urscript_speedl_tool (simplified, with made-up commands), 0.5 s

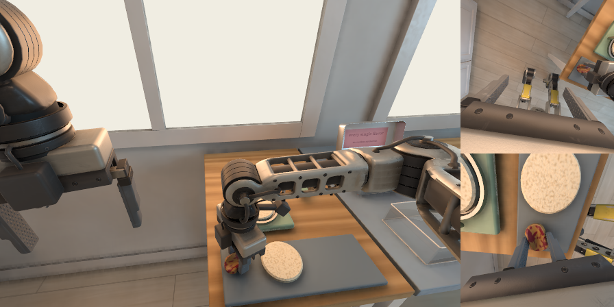R 17 417 256, 0 100 0, 46 0 -89, 36. L -184 210 168, 0 100 0, 95 0 30, 110. Base. Camera 1232, 0 52 86, 100 0 0

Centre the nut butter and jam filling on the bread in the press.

right: speedl(in_tool([0.102, -0.090, -0.129, 0.00, 0.00, 0.00]), a=5)
right: rq_move(167)
left: speedl(in_tool([0.000, 0.000, 0.000, 0.00, 0.00, 0.00]), a=5)
left: rq_move(0)
set_base([0.000, 0.000, 0.000])
